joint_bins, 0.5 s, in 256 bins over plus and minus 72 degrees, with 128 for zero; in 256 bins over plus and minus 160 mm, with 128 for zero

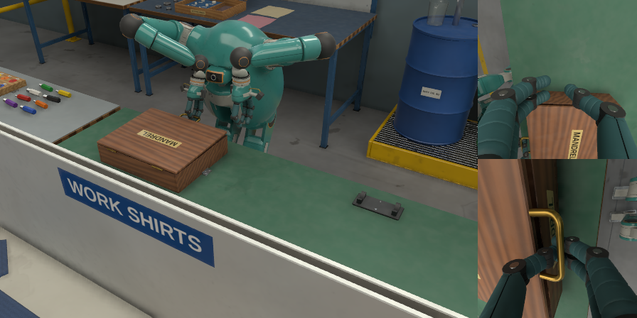R joints 129 36 -100 137 -103 71 132, 320 -19 77, 32 -1 -95, -95 3 -32, 0, tips 0 -1 142, 12 1 145, -12 2 144. L joints 129 87 -98 107 -67 88 41, 451 305 217, -1 0 -100, 100 -3 -1, 18, tips 0 18 146, 12 -17 147, -12 -17 147. Torso joints 440. Base. Camera 1636 1019 983, -71 -44 -56, -52 86 -2

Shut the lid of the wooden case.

127 127 127 128 126 128 130 0 128 114 137 128 141 135 128 139 134 128 128 128 128 128 128 128 37 128 128 128 128 128 128 128 128 128 128 128 128 128
